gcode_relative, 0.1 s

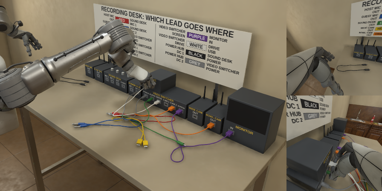R 763 -196 976, 45 1 -89, 3 -100 1, 4, tips 17 37 122, 18 65 124, 7 49 68, -12 47 60. L 501 438 1093, 27 -32 -91, -77 -64 0, 104, tips 9 10 133, 25 -112 135, 6 -113 135, -11 -113 131. Base. Camera -237 -1087 1609, 65 61 -45, 68 -73 0

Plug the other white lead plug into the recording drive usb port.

T1 G91 G1 X1.0 Y0.1 Z0.1 A0.0 B0.0 C0.0 S0.0
